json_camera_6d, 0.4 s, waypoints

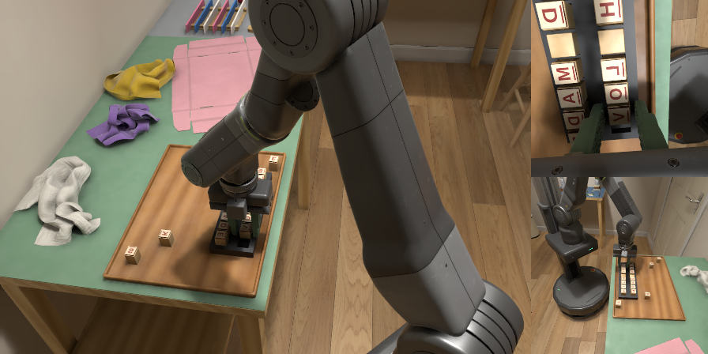R -39 102 927, 6 72 69, 98 8 -16, 32. Base. Camera 1552, -5 -72 -69
{"arm": {"position": [-0.039, 0.102, 0.927], "rotation": [0.172, -0.685, 0.708, 0.983, 0.077, -0.164], "gripper": 0.032}, "base": [0.000, 0.000, 0.000]}

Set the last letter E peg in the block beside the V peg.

{"arm": {"position": [-0.038, 0.075, 0.917], "rotation": [0.094, -0.691, 0.716, 0.994, 0.029, -0.102], "gripper": 0.032}, "base": [0.000, 0.000, 0.000]}
